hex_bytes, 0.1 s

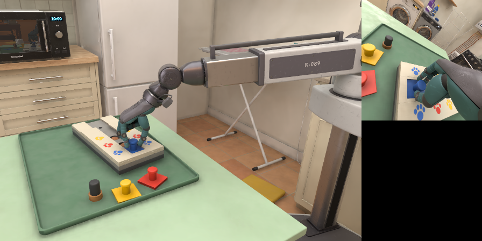R -138 401 784, -1 100 -3, -99 -1 -15, 23, tips 14 28 122, 24 67 123, 5 65 122, -8 29 65, -17 31 57. Camera 470, 1 38 92, 100 -2 0

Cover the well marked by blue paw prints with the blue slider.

8008008008008008009288008008008008008008008008008008008007FF800846
